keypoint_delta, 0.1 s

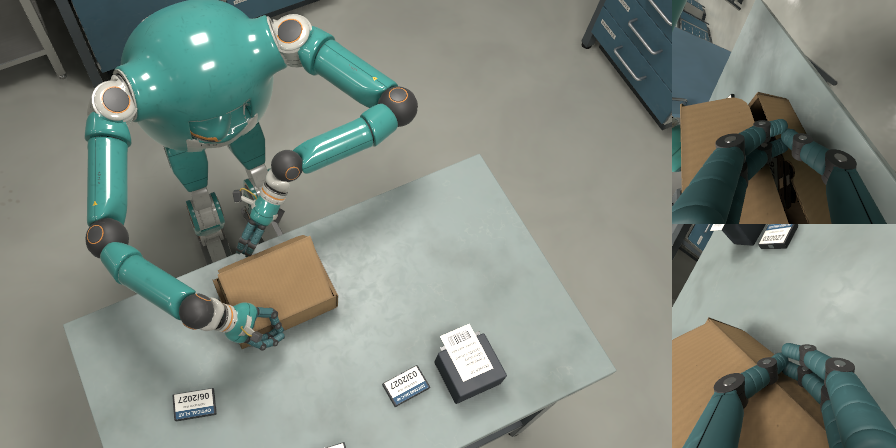R -114 1700 552, 67 74 6, -41 44 -80, 0, tips 0 -4 145, 12 6 146, -12 4 147. L -194 1670 741, -44 70 -57, 13 68 72, 0, tips 0 6 145, 12 -4 146, -12 -2 145. Base. Camera 2620, 1 90 44, 100 -1 0

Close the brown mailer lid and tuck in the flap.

R500501501500501500500501500t500502499i500499499m500497499 L505499486504500496505500495t500498499i500501500m500499500 B500500500
